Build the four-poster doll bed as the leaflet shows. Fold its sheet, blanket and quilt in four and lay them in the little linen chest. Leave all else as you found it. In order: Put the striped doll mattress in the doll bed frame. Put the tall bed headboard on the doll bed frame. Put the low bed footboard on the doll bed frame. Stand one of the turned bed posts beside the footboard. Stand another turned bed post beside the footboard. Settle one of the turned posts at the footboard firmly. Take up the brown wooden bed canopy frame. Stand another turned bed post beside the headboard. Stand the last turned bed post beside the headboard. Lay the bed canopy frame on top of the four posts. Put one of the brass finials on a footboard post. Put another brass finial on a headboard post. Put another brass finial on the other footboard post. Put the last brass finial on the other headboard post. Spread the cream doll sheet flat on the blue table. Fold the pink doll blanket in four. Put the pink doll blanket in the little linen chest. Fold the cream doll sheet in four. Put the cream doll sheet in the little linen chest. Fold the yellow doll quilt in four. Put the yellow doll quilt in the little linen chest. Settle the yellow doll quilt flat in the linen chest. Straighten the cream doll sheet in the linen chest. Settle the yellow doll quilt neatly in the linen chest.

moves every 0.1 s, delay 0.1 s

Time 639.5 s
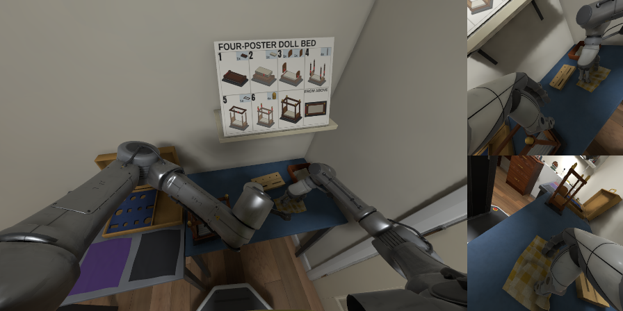C546 R577696352499600500401499485061t512512634i526589635m507590635r489544568e613624277 L519641320500600500486500401032t515473634i525425635m507425635r489457572e432586325 E496545

R502504499t500508500m500496500r500500497
R501504498t500508500i500497500m500496500r500500497
R501504498t500507500i500497500r500501497
R501504498t500507500i500496500m500497500r500501497
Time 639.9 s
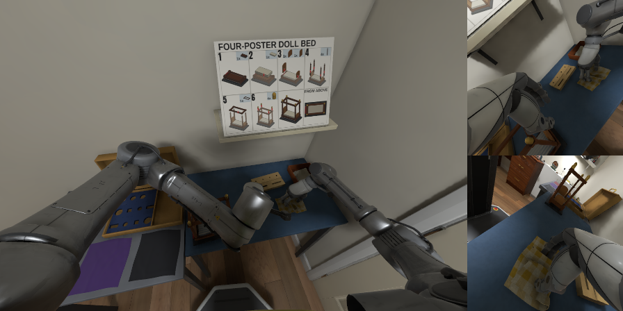C546 R578696352499600500401499485053t513516634i526585635m507585635r489544565e614624277 L519641320500600500486500401032t515473634i525425635m507425635r489457572e432586325 E496545

R501503498t500507500m500497500
R501503498t500507500i500497500m500497500r500501498
Ri500497500m500497500
Rr500501501
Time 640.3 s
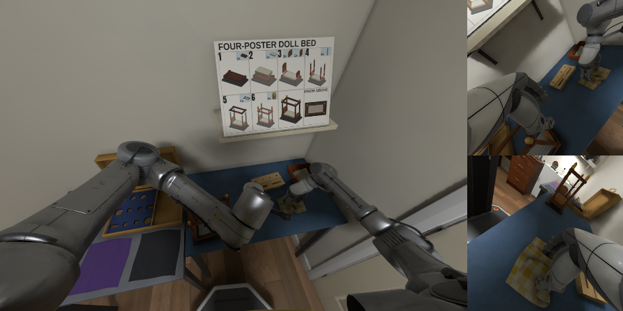C546 R578695352499600500401499485045t514520634i526581635m507582635r489545562e614624277 L519641320500600500486500401032t515473634i525425635m507425635r489457572e431586325 E496545

Rr500500502
Rt500503500i500499500m500499500r500499503
R499504498t500502500r500499503
R500504498t500501500i500501500m500501500r500499504
